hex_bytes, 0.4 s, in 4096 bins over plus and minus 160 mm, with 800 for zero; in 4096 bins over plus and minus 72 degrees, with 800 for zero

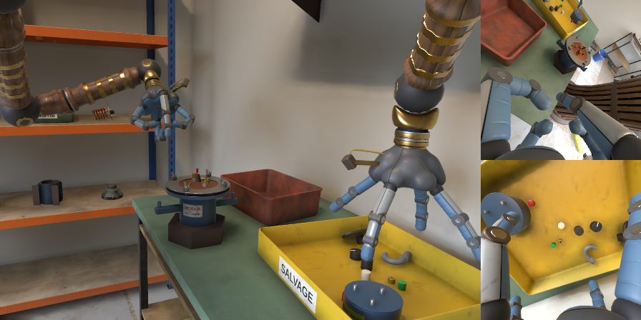R 319 297 688, -1 100 0, 74 1 67, 195, tips 0 -110 179, 146 0 157, 0 109 179, -145 0 157. L -214 182 1137, 35 65 -68, 29 -76 -58, 14, tips 0 0 178, 34 0 132, 0 -34 132, -34 0 132. Base. Camera 401, 1 22 98, 100 -4 0

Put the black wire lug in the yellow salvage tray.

8F579D7AB8028017E41B580089F7FE800800800800754803800800800800800800800800800EDA800800800800800800800800800800800800800800800
